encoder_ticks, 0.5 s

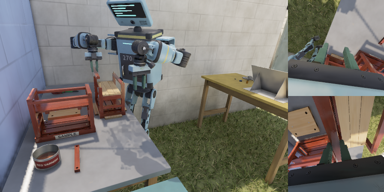R joints 101 34 -82 109 89 -84 23, 438 -84 1117, 16 21 -97, -79 61 0, 21. L joints 93 46 -71 79 83 -104 95, 529 340 1105, 0 1 -100, 90 -45 -1, 42. Torso joints 513. Base. Camera 1276 792 1402, -81 -45 -37, -50 86 4
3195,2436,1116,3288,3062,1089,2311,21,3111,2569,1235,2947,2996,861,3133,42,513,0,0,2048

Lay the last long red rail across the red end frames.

3176,2414,1105,3275,3037,1104,2323,0,3110,2569,1235,2947,2996,861,3132,42,514,0,0,2048
